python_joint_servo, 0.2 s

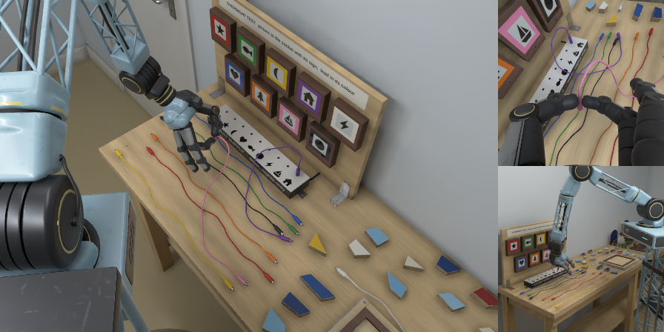R joints 4 60 -7 110 -63 40 -92, 560 -274 144, -24 -63 -74, -83 53 -18, 4, tips 0 -16 159, 30 95 176, 0 11 160, -30 95 176. Torso joints 822. Base. Camera -302 -284 1156, 60 -6 -80, -10 -99 0
arm.servo_j([0.070, 1.052, -0.122, 1.922, -1.101, 0.703, -1.602])
arm.gripper.move(0.004)
arm.move_thumb(0.000, -0.016, 0.159)
arm.move_index(0.030, 0.095, 0.176)
arm.move_middle(0.000, 0.011, 0.160)
arm.move_ring(-0.030, 0.095, 0.176)
torso.move(0.822)
base.move(0.000, 0.000, 0.000)

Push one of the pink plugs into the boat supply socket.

arm.servo_j([0.048, 1.137, -0.202, 1.864, -1.139, 0.821, -1.645])
arm.gripper.move(0.000)
arm.move_thumb(0.000, 0.004, 0.144)
arm.move_middle(0.000, -0.019, 0.137)
